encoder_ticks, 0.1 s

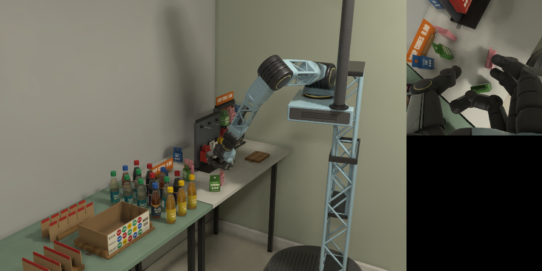R joints -77 76 -39 123 165 0 69, 542 166 939, 44 -46 -77, -90 -23 -38, 60, tips 0 -39 176, 30 42 178, 0 44 178, -30 -25 119. Torso joints 783. Base. Camera -190 2467 1901, 32 -90 -31, -94 -33 0
1167,2909,1603,3443,3925,2053,2828,60,0,-39,176,30,42,178,0,44,178,-30,-25,119,783,0,0,2048

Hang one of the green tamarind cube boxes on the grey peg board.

1136,2912,1617,3392,3876,1961,2974,60,0,-39,176,30,43,178,0,44,178,-30,-26,119,781,0,0,2048
